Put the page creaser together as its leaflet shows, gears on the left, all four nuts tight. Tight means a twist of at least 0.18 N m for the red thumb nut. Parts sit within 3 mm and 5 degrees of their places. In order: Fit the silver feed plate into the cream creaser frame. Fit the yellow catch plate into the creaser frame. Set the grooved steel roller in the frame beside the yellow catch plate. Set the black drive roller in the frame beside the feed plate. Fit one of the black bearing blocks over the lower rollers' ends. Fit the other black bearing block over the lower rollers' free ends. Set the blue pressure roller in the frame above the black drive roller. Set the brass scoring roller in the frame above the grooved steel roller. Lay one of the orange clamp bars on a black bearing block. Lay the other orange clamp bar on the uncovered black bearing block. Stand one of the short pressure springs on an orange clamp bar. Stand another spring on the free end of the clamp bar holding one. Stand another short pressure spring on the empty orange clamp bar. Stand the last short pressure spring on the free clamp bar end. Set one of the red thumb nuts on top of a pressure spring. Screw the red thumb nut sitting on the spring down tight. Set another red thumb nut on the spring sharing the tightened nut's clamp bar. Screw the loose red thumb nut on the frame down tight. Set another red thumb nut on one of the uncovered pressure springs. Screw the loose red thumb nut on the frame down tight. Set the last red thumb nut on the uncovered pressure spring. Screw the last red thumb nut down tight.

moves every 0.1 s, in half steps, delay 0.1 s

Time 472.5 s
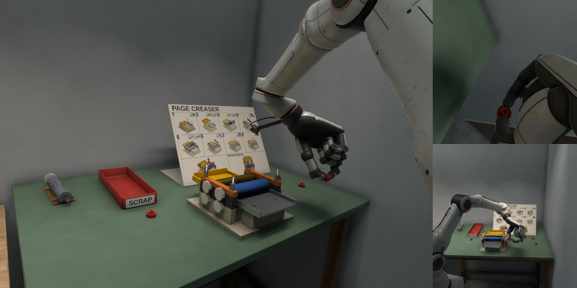C512 R585557427532580449584501555008t524545655i525585656m509564589r486561580l469559572e549469343

R573536569485474483500
R566542572485474481500
R559548571486474479500
R547552570486474479500
R537558567488474480500
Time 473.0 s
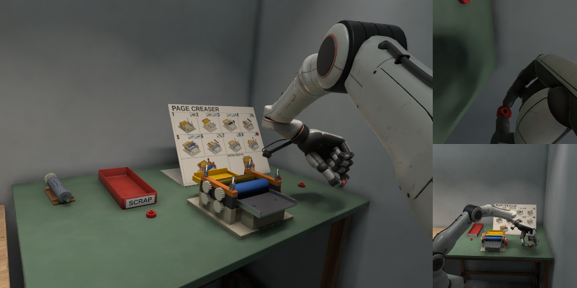C512 R607568448557562445568501573008t524545655i525585656m509564589r486561580l469559572e552489358

R523558551492478484500
R512552527497486490500
R503534510
R500516503
R499500502501498498500
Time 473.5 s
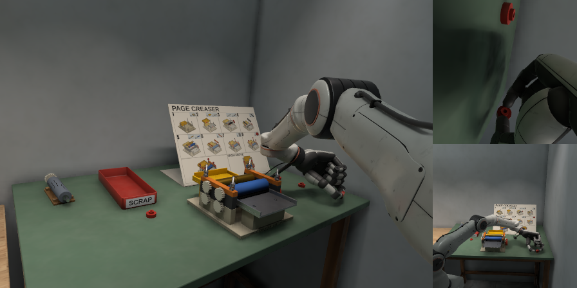C512 R614581459570550450558501582008t524545655i525585656m509564589r486561580l469559572e553507365

Rt500505498i500496498
Rt500503499i500498499m500500501r500499501l501500501
R500502497m500499503r500499502l501499502
R500506497m500499504r500499503l501499503
R500508497m500499504r500499503l501499503
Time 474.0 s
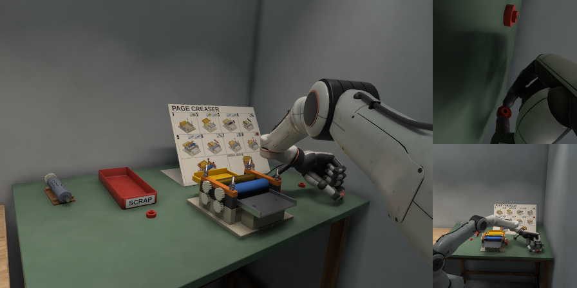C512 R614581459571550450557500582008t524545655i525585657m509563590r486560581l469559573e553507365

R500504497
R500502497
hold
R500502497
R498502499
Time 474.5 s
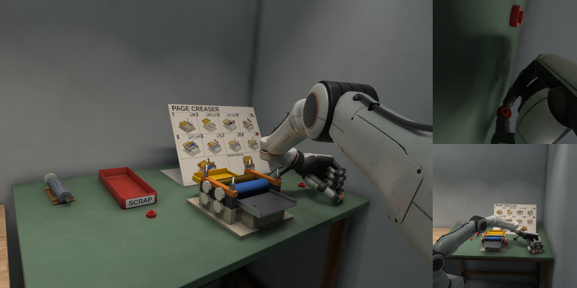C512 R614583459571550450557501582007t524545655i525586657m509562594r486559584l469558576e553508366

R498502499
R500500497
R501502498
R501502498
R500504497t501503499
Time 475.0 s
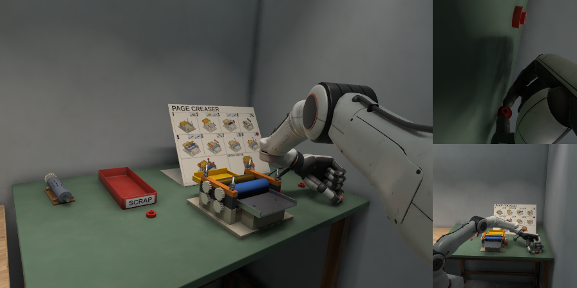C512 R614584459571550450557500582007t524545654i525586657m509562594r486559584l469558576e553509366

R500496497t502504499i501496499
Rm500501499r500500499l501500499
Rm500501498r500501498
hold
hold
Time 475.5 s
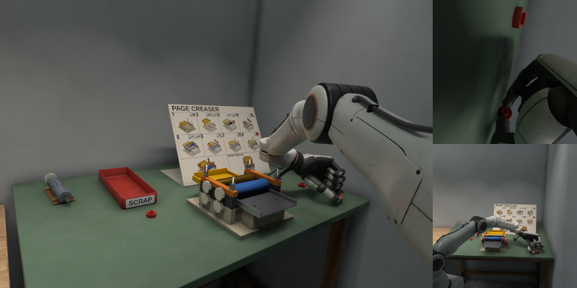C512 R614584459571550450557500582007t524545655i526585657m509563593r486560583l470558575e553509366

hold
Rt500502499i500498499
Rt499500500i500499500
Rt500499500i500501500
Rt500498500i500502500
Rt501498500i500503500
Rt501497500i500503500
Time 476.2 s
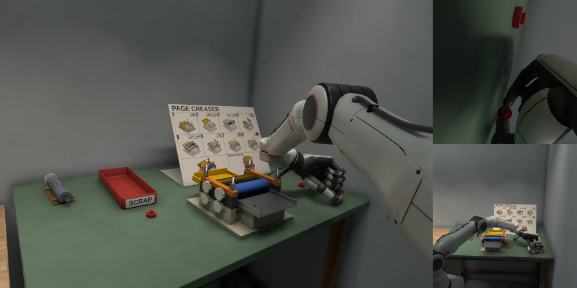C512 R614584459571550450557500582010t524544655i525587657m509563592r486560582l470558575e553509366

Rt500493500i499509500m500499505r500498503l500499502
Rt500495500i499507499m500499508r500498506
Rm499499510r500500505l501497505
Rt500499500m499500507r500500505l501497504
Rm500500504l501498504
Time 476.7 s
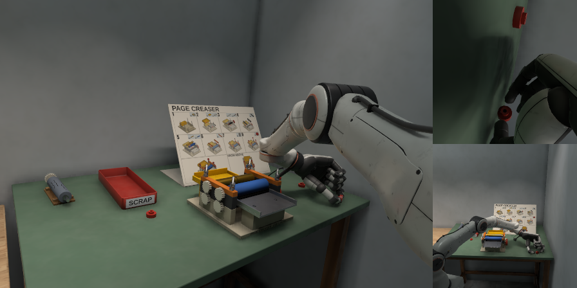C512 R614584459571550450557500582020t524538655i524596656m509562600r486558587l470556578e553509366

Rm500500502r500500503
Rr500500503l500500502
Rm500500501l500501502
Rr500499502
Rl500501502
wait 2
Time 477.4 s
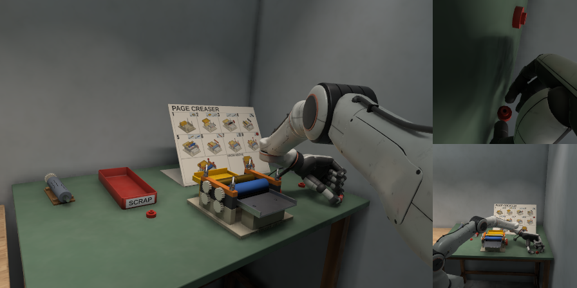C512 R614584459571550450557500582020t524537655i524596656m509562605r486558593l469555584e553509366

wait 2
R498498496
hold
R500496497
hold
R501498498503500502500
R502496497509500512500
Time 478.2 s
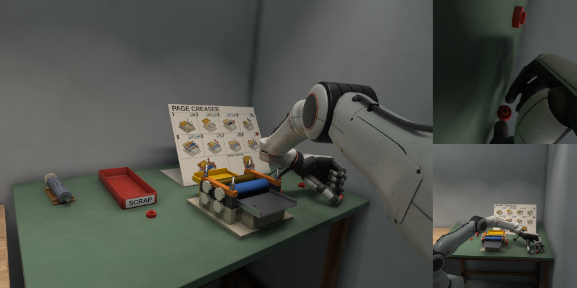C512 R614584459571550450557500582020t524537655i524596656m509562605r486558593l469555585e553508366

R505492494516500522500
R506490492521500529500
R505490494521500532500
R504490495521500532500
R506490495521500532500
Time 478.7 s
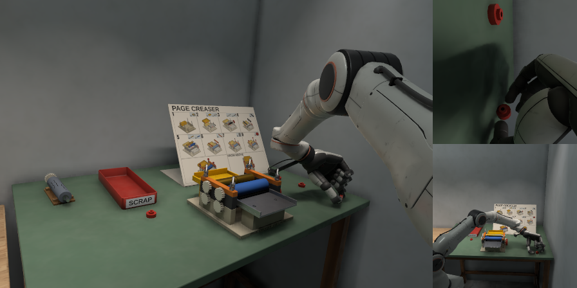C512 R614584459559569459557500582020t524537655i524596656m509562605r486558593l469555585e557494360

R506492495521500532500
R505492494521500532500
R505494494522502530500
R504496495522502530500
R504498495521500532500
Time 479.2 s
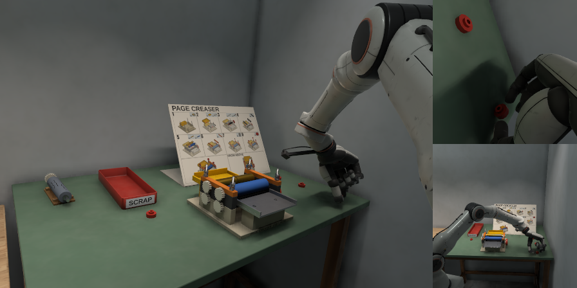C512 R614584458537589474557500582020t524537655i524596656m509562605r486558593l469555585e563480352

R504496495521500532500
R504496495521500532500
R502498497521500532500
R504498495521500532500
R504498495522500530500
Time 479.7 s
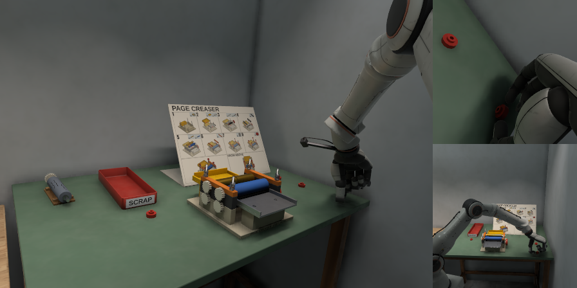C512 R614584459509599493557501582020t524537655i524596656m509562605r486558593l469555585e570472344

R502498497519500528500
R502500497516500525500
R502500497514500521500
R502498497514500518500
R500498497512500517500
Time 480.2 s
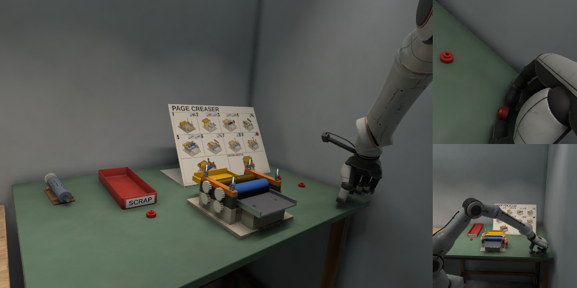C512 R613585459488599508557501582020t524537655i524596656m509562605r486558593l469555585e576469339

R500500497512500517500
R500500497511498519500
R500500497511498519500
R500498497514500518500
R500498497514500518500
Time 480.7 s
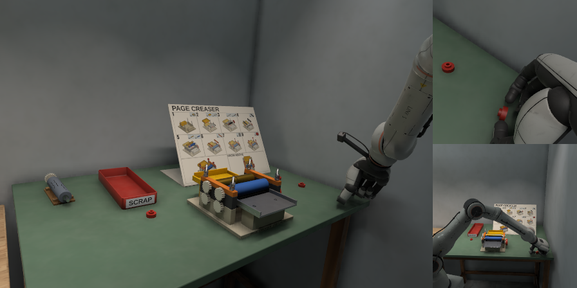C512 R613585460471594519557501582020t524537655i524596656m509562605r486558593l469555585e581470338

R501498498516500522500
R501500498518500526500
R501498498514500518500
R500496500
hold
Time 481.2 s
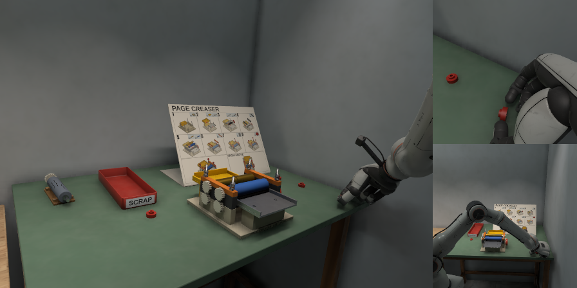C512 R612585460455584531557500582020t524537655i524596656m509562605r486558593l469555585e586472337

R498498499
hold
hold
R497500498502498501500
R497502498502496501500
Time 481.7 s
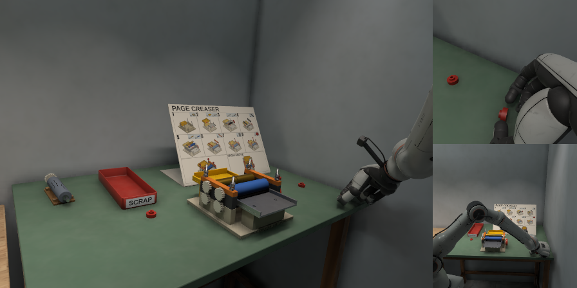C512 R612585460454583531557500582020t524537655i524596656m509562605r486558593l469555585e586472338

R498504496500496500500
R498502496
R498502496501498498500
hold
R498500499500498500500
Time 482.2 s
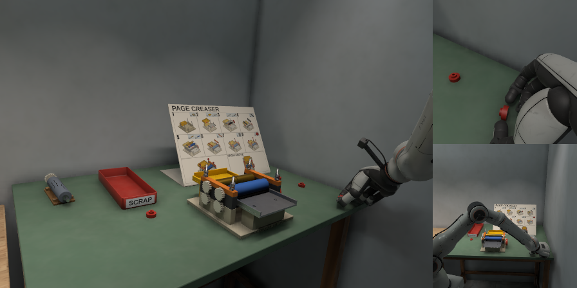C512 R612586460453583530554500584020t524537655i524596656m509562605r486558593l469555585e587473338

R498498499
Rt500502500i500498500
Rt500505500i500495500
hold
Ri500495500
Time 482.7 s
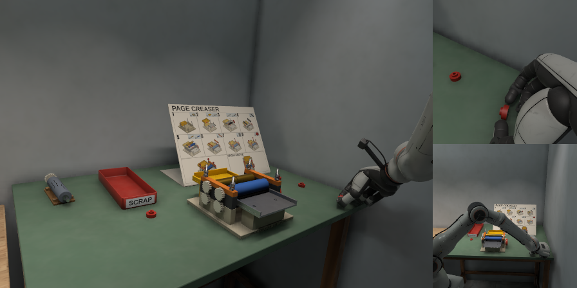C512 R612586460453583530554500584017t524539655i524594656m509562605r486558593l469555585e587473338

Rt500502500i501495500
Ri501495500
Rt500502500i501495500
Rt500503500i500495500
Rt500499500i499500500
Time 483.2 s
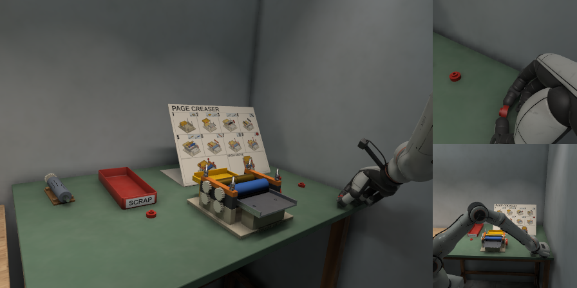C512 R612586460453583530554500584010t524543655i525587657m509562605r486558593l469555585e587473338

Rt500502499i500498499m500500499r500500499l501500499
Rt500505498i501495497m500500495r500500496l501501496
Rt501507497i502493496
Ri501494497m500500495r500500496l501501496
Rt501508498i501493498m500500496r500500496l501501496
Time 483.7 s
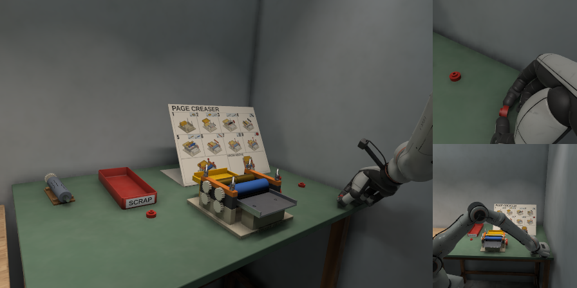C512 R612586460453583530554500584008t524544654i526585656m509562601r486558590l470556581e587473338

Rm500500496r499500496
Rm500500496r499501496l500501497
Ri501492497m500500496r500501496l500501497
Ri501492496m500500496r500501496l500501497
R500490497m500500496r500501496l500501497
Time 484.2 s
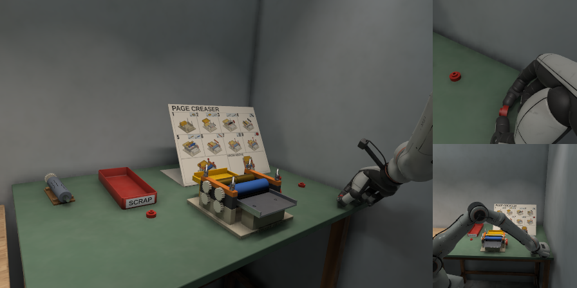C512 R612586460453583530554500584007t525545654i525585657m509562594r486558584l470558576e587473338

R501480496
R506464492m500501497r499502498l500501498
R507454488498500499500
R489450484491500488500
R468456480484500478500
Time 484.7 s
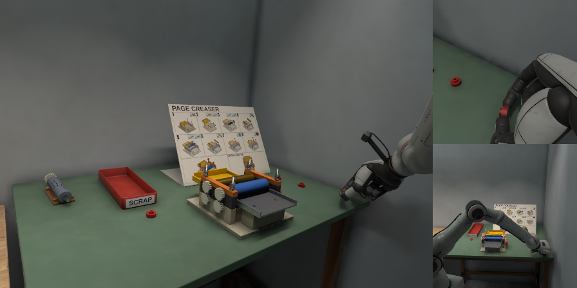C512 R613580458453583530554500584008t525545655i525585657m509563589r486560580l469559572e586470335

R458464482484500475500
R464478485487498477500
R467484487488498480500
R469482488486500482500
R469482488488500483500
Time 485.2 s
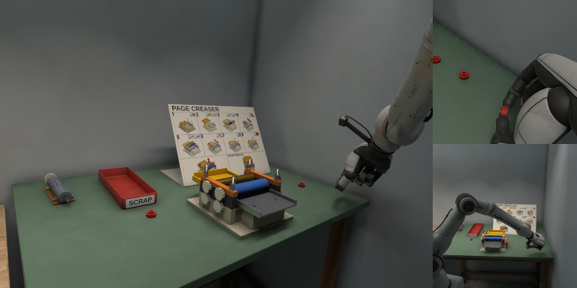C512 R605572454471594519554500584008t525545655i525585657m509563589r485560580l469559572e575461329

R469484488489498481500
R469484488489498481500
R466482489486500482500
R463480486486500479500
R458478485487500477500
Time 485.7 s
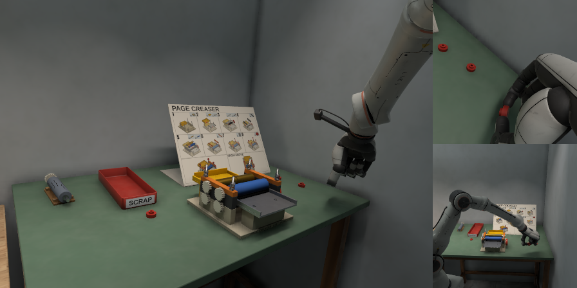C512 R597568451486599509554500584008t525545655i525585657m509563589r485560580l469559572e567457326

R452478483484500475500
R445474480479500471500
R440472479479498468500
R438470479479498466500
R439472478477500467500
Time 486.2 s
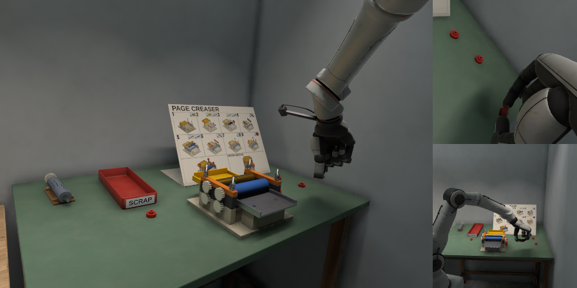C512 R587562446507600496554500584008t525545655i525585657m509563589r485560580l469559572e558455324

R439474478479500468500
R439476478479500468500
R437476476477500467500
R439478478477500467500
R440480476476500469500
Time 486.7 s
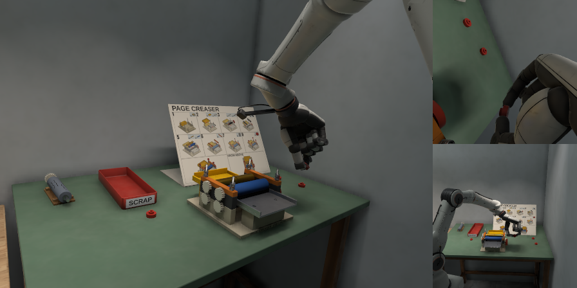C512 R571554439539589477554498584008t525545655i525585657m509563589r485560580l469559572e547458328

R443480476476500469500
R443480476476500469500
R446482478478500470500
R450484479478500470500
R459496484481502475500
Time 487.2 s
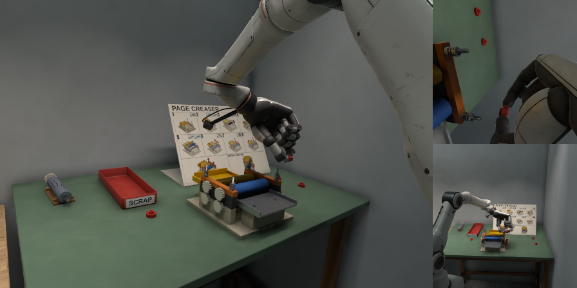C512 R557547433562568462553498585008t525545655i525585657m509563589r485560580l469559572e535465335

R474516488488502483500
R489520491492500491500
hold
hold
hold
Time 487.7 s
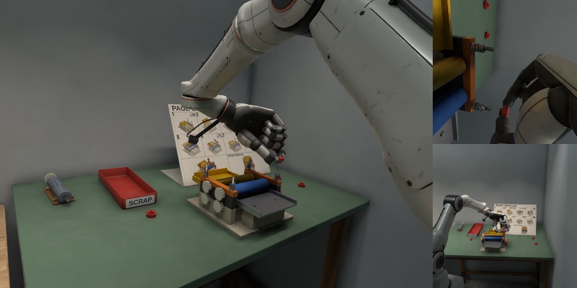C512 R551548431571555457553499585008t525545655i525585657m509563589r485560580l469559572e529471339

hold
R501500498
hold
R501500498
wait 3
R501500498
R501504498
R501508498503502500500
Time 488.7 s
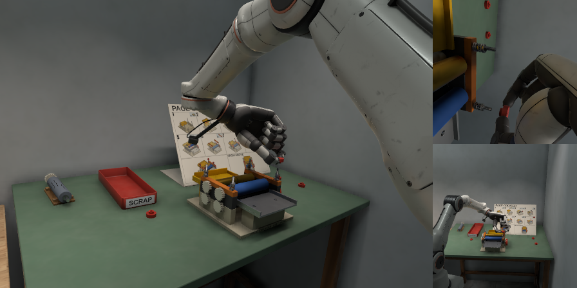C512 R551548431571555456553499585008t525545655i525585657m509563589r485560580l469559572e529472340

R501510498
R501508498
R501506498
R501506498
R501504498
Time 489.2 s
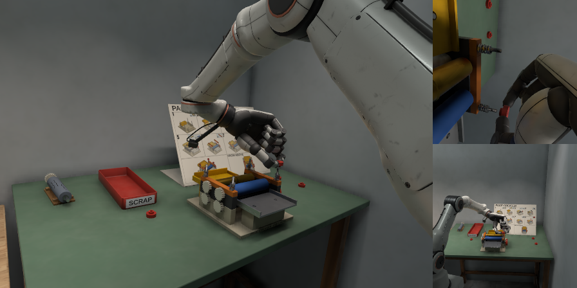C512 R551551431571556456554498584008t525545655i525585657m509563589r485560580l469559572e528472340

R501502498
R501502498502500501500
R502504497
R502502497
R501502498
